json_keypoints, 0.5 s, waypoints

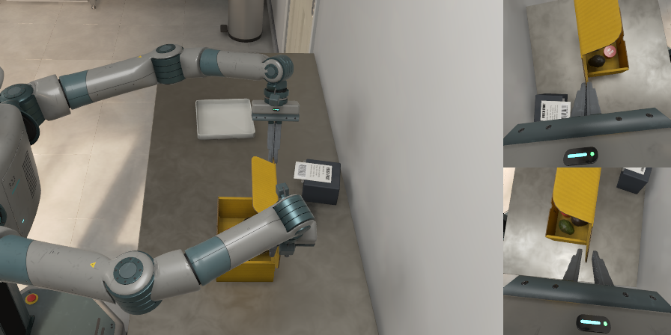R 783 -167 198, -2 37 -93, 100 1 -1, 25. L 780 167 198, 0 -37 -93, -100 -2 1, 2. Base. Camera 657 -1040 1316, 4 72 -69, 100 -1 4
{"right": {"points": [785.2, -211.2, 309.3, 760.7, -166.9, 198.2, 805.8, -166.2, 197.7]}, "left": {"points": [779.9, 212.0, 308.8, 768.8, 167.0, 197.6, 790.5, 167.3, 197.4]}, "base": [0.0, 0.0, 0.000]}

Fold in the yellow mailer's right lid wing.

{"right": {"points": [748.7, -204.2, 310.0, 753.4, -158.4, 198.7, 772.2, -165.3, 198.4]}, "left": {"points": [747.2, 207.4, 308.8, 751.7, 161.6, 197.5, 770.8, 168.3, 197.4]}}
